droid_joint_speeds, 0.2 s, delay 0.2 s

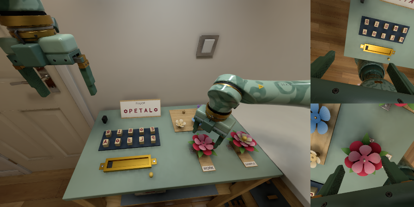R joints 115 66 -103 131 -120 103 -86, 401 -269 91, -1 0 -100, -88 -47 1, 78. L joints 139 31 -98 93 163 -123 95, 489 137 310, 0 0 -100, -18 -98 0, 110. Torso joints 222. Base. Camera 201 -21 466, 75 -18 -63, -24 -97 0

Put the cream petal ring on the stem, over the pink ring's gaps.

[0.01, -0.59, -0.15, -0.93, 0.24, -0.25, -0.49, 0.29, 0.01, 0.00, 0.00, 0.00, 0.01, 0.00, 0.01, 0.00, -0.002, 0.000, 0.000, 0.00]
